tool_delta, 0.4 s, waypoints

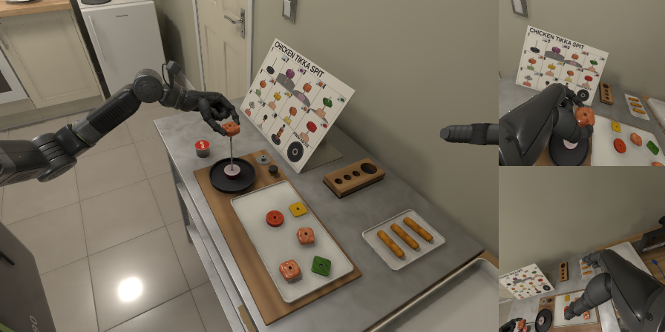R 239 171 208, -26 57 78, 95 29 10, 96, tips 15 -12 123, 21 106 124, 4 106 125, -13 107 122, -28 104 102. L -46 466 631, 64 61 -47, -59 0 -81, 25, tips 16 -19 124, 15 -73 126, 6 -45 63, -10 -43 56, -22 -42 51. Camera 675, 1 70 72, 100 -2 0

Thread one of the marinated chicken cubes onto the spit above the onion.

R500500500500500500500 L462500531500500500485t501487498i501512498m500500500r500500500l500500500
